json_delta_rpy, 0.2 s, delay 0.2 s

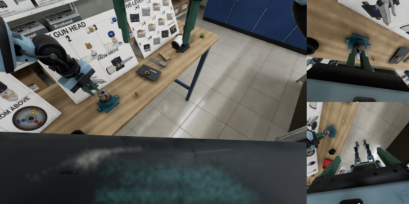R 366 6 393, 0 0 -100, 0 -100 0, 110. L 441 268 110, 8 -20 -98, 84 -51 18, 16. Base. Camera 113 2 529, 56 2 -83, 4 -100 0

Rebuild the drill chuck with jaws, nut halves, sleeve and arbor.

{"left": {"position": {"x": -28.1, "y": 9.9, "z": 26.8}}}
